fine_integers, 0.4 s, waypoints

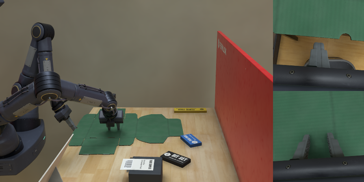R 540 26 18, 4 58 -81, 100 -6 0, 35. L 322 118 -16, 50 -3 -87, -6 -100 0, 0. Base. Camera 665 -1451 649, 0 96 -29, 100 -1 -4
53965,2611,1816,-19312,-18113,-6228,3528,32181,11764,-1606,30173,-886,8113,0,0,0,0

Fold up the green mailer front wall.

53885,2590,480,-19430,-18121,-6056,3559,32980,11759,-1406,30155,-889,8116,0,-10,0,-2
